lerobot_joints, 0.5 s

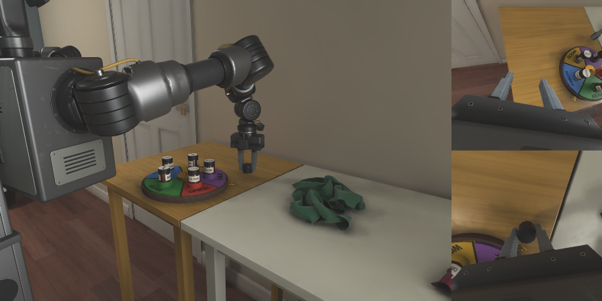R joints 104 20 -126 74 -63 21 -44, 627 -256 862, 0 0 -100, 14 -99 0, 34. L joints 117 58 -107 129 -54 -8 -54, 530 253 1026, 53 -36 -77, -57 -82 0, 55. Torso joints 674. Camera -319 -765 1237, 81 51 -28, 53 -85 -2
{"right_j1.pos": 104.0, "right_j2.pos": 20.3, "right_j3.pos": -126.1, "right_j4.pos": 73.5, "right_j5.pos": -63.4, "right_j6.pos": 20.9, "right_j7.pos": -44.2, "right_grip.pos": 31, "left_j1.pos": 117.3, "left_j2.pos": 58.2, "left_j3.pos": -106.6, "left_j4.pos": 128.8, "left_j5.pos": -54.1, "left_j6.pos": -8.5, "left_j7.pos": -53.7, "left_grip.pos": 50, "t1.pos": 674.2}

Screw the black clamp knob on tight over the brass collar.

{"right_j1.pos": 113.0, "right_j2.pos": 20.7, "right_j3.pos": -124.9, "right_j4.pos": 81.8, "right_j5.pos": -66.5, "right_j6.pos": 25.0, "right_j7.pos": -55.4, "right_grip.pos": 25, "left_j1.pos": 117.3, "left_j2.pos": 58.2, "left_j3.pos": -106.6, "left_j4.pos": 128.8, "left_j5.pos": -54.1, "left_j6.pos": -8.5, "left_j7.pos": -53.7, "left_grip.pos": 50, "t1.pos": 674.1}
